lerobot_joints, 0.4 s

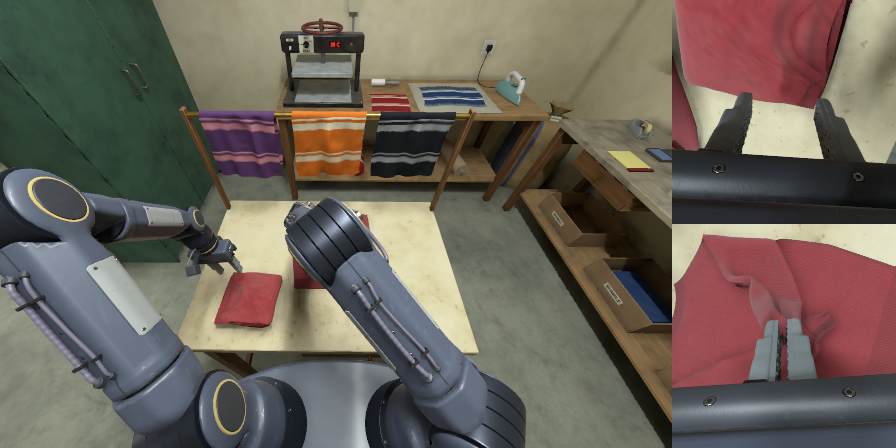R joints -55 73 -35 79 -23 47 -52, 549 -7 935, 36 -44 -82, -92 -32 -23, 5. L joints 20 34 -3 102 -12 41 -14, 437 327 921, 0 -17 -99, 1 98 -17, 51. Torso joints 590. Base. Head 0 50. Camera 50 2 1600, 64 0 -77, 0 -100 0
{"right_j1.pos": -54.5, "right_j2.pos": 72.5, "right_j3.pos": -35.2, "right_j4.pos": 79.3, "right_j5.pos": -23.5, "right_j6.pos": 46.7, "right_j7.pos": -52.2, "right_grip.pos": 5, "left_j1.pos": 19.6, "left_j2.pos": 33.9, "left_j3.pos": -3.3, "left_j4.pos": 102.0, "left_j5.pos": -11.7, "left_j6.pos": 40.9, "left_j7.pos": -14.4, "left_grip.pos": 47, "t1.pos": 590.4, "forward.pos": 0.0, "left.pos": 0.0, "turn_left.pos": 0.0, "pan.pos": 0.0, "tilt.pos": 49.9}

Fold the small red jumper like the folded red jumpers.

{"right_j1.pos": -57.0, "right_j2.pos": 84.8, "right_j3.pos": -35.0, "right_j4.pos": 70.1, "right_j5.pos": -27.1, "right_j6.pos": 51.7, "right_j7.pos": -52.0, "right_grip.pos": 3, "left_j1.pos": 19.5, "left_j2.pos": 33.9, "left_j3.pos": -3.3, "left_j4.pos": 102.0, "left_j5.pos": -11.7, "left_j6.pos": 40.9, "left_j7.pos": -14.4, "left_grip.pos": 47, "t1.pos": 590.5, "forward.pos": -0.1, "left.pos": 0.0, "turn_left.pos": 0.0, "pan.pos": 0.1, "tilt.pos": 49.9}
